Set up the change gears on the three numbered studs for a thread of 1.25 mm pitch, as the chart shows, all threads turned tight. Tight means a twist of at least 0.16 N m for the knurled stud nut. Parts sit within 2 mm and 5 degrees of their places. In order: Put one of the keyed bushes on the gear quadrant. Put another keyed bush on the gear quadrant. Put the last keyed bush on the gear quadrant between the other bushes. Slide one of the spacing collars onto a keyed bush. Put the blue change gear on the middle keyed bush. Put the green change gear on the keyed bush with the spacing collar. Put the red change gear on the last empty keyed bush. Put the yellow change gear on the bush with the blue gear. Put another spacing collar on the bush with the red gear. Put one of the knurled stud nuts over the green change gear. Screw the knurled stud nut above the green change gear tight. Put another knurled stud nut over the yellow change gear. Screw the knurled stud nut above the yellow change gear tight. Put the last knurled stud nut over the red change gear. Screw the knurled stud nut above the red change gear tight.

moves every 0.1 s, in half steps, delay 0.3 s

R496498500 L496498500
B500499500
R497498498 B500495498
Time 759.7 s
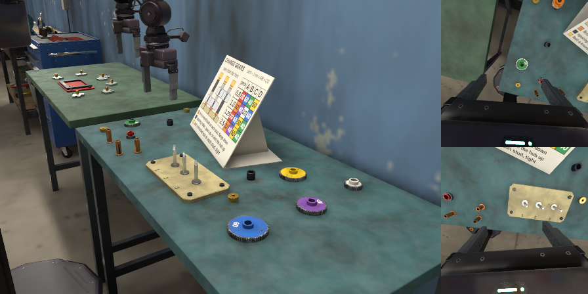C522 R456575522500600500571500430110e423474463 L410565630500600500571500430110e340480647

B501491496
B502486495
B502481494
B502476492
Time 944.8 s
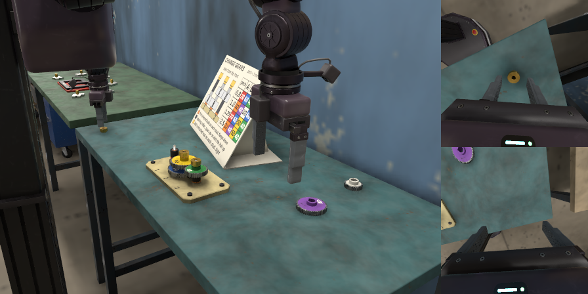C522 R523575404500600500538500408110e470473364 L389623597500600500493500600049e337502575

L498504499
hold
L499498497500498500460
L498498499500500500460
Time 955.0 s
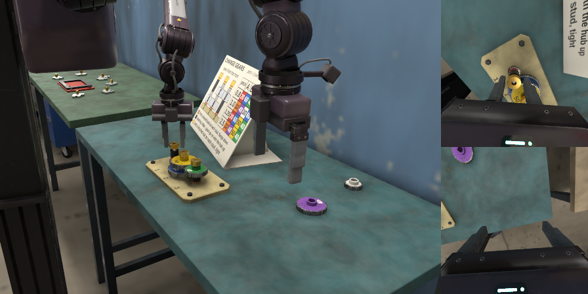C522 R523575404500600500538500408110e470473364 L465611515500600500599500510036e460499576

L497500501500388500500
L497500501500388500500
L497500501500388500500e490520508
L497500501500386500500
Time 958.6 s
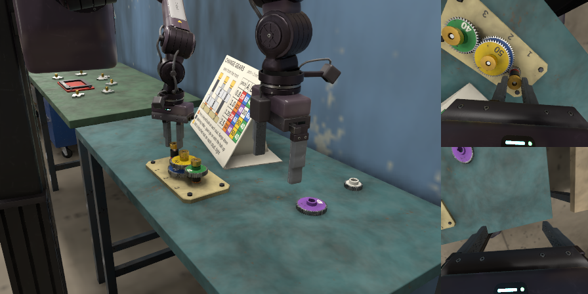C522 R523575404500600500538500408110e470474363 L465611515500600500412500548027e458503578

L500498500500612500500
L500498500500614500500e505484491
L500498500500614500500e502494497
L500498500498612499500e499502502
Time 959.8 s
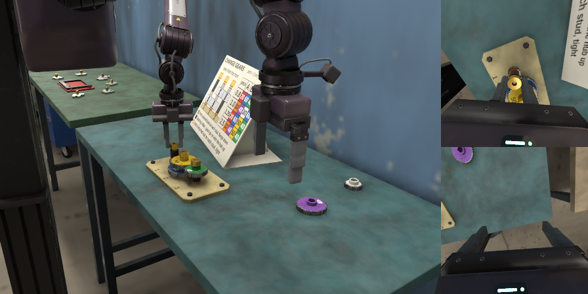C522 R523575404500600500538500408110e470473363 L465612515500600501600500503027e463494572

hold
hold
hold
L498498499500498500510
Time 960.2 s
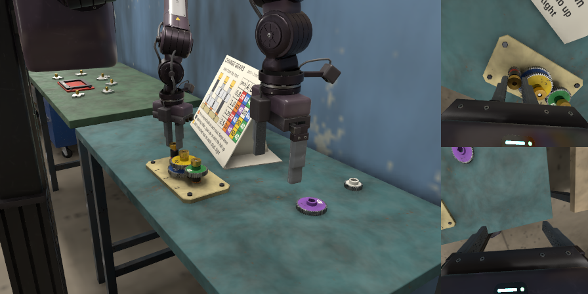C522 R523575404500600500538500408110e470473363 L465612515500600500583500444027e463492571

L498498499500498500509
hold
hold
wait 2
L495500501500474500500
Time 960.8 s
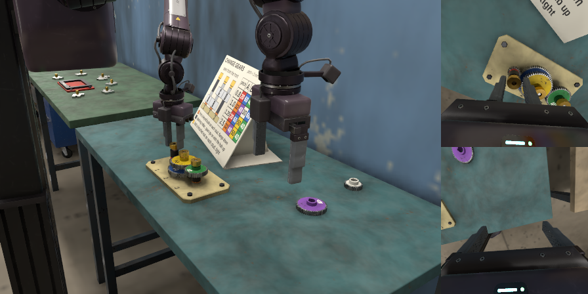C522 R523575404500600500538500408110e470473363 L465611515500600500583500444037e463492570

L495500501500428500500
L497500501498396499500
L499500502498388499500
L498500503500388500500
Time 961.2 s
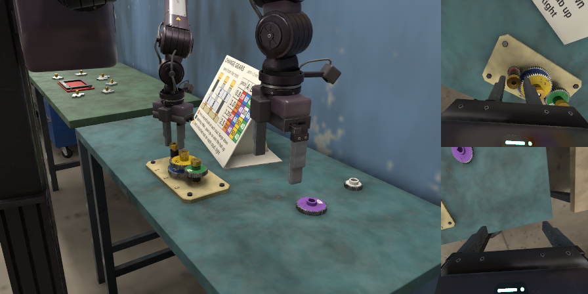C522 R523575404500600500538500408110e470473363 L465611515500600500587500452036e463493571

L499500502500388500500
L497498501500388500500
L496498500500386500500e489526510
L497500501500386500500
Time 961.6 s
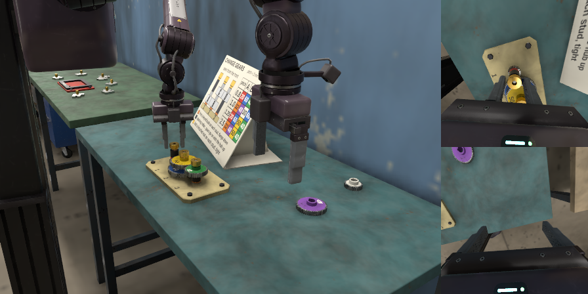C522 R523575404500600500538500408110e470473363 L465612515500600500595500532036e459500577

L497500501500388500500
L497500501500388500500
L497500501501388498500
L497500501502388501500e493522503
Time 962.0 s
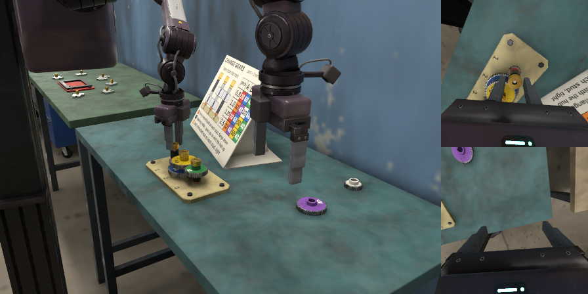C522 R523575404500600500538500408110e470473363 L465611515500600500536500593036e456507580

L497498501500388500500
L497498501501386498500
L497500501500386500500e498506499
L497500501500388500500e504496498
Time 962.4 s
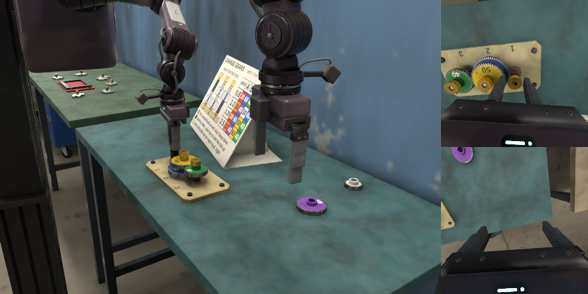C522 R523575404500600500538500408110e470473363 L465612515499600500452500588036e453513582

L497500501500388500500e504494498
L497500501500388500500e503496499
L499498502500388500500
L497498501500388500500e501500498
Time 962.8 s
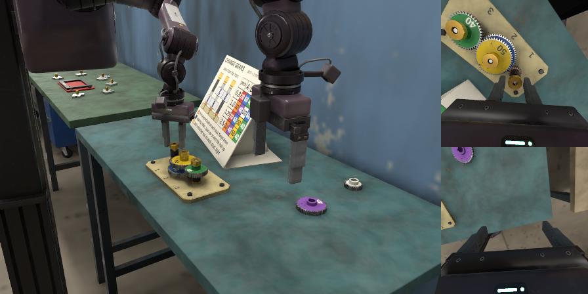C522 R523575404500600500538500408110e470473363 L465612515500600500402500520036e452516582

L496500502500386500500e501498498
L497498501500386500500
L497500501500388500500e488524504
L497500501500414500465
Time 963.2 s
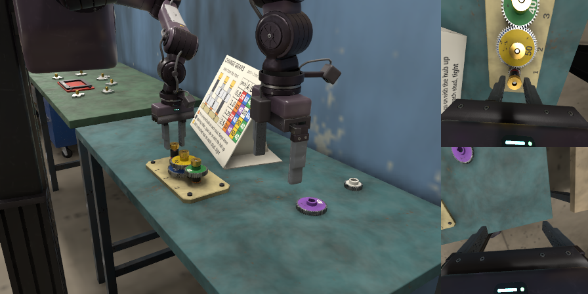C522 R523575404500600500538500408110e470473363 L465612515500600500422500438036e452516582

L497500501500458500500
hold
hold
hold
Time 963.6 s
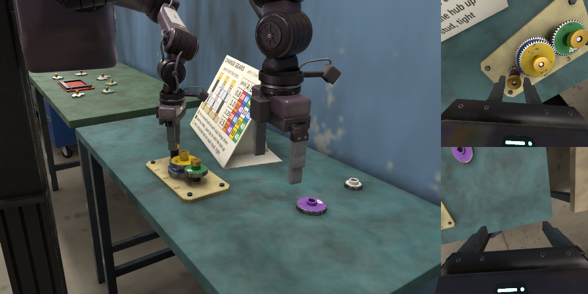C522 R523575404500600500538500408110e470473363 L465612515500600500489500401036e450519583

hold
L496498500498528499500
L496498500498574499500e509480496
L497498501500602500500
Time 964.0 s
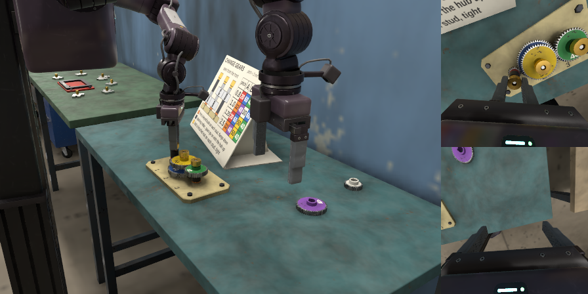C522 R523575404500600500538500408110e470473363 L465612515500600500494500400027e450520583

L497498501500610500500
L497498501500612500500e515474490
L497498501500614500500
L497498501500614500500
